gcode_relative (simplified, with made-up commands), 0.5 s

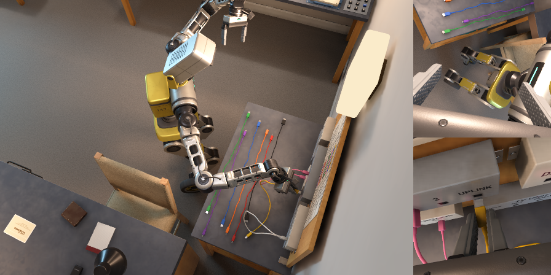R 481 -584 225, 51 -31 -80, -53 -85 0, 14. L 337 130 464, -20 -53 -82, -84 -34 43, 110. Base. Camera 133 -1011 1823, 0 43 -90, 98 -15 -8

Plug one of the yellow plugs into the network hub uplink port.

T1 G91 G1 X19.0 Y-11.2 Z-0.6 A-0.5 B0.0 C0.0 S0.0
